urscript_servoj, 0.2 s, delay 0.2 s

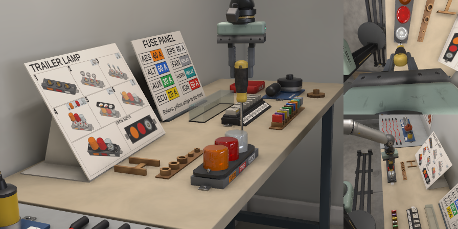R joints 77 12 0 112 0 56 -88, 142 -424 211, 0 0 -100, 19 -98 0, 31. Torso joints 489. Camera 1404 18 425, -87 -44 -23, -44 90 -4
servoj([1.3361, 0.2081, 0.0015, 1.9525, 0.0018, 0.9787, -1.5289])
rq_move(183)
set_torso([0.489])

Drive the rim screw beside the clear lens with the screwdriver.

servoj([1.3954, 0.2118, 0.0685, 1.9549, -0.0147, 0.9753, -2.1697])
rq_move(202)
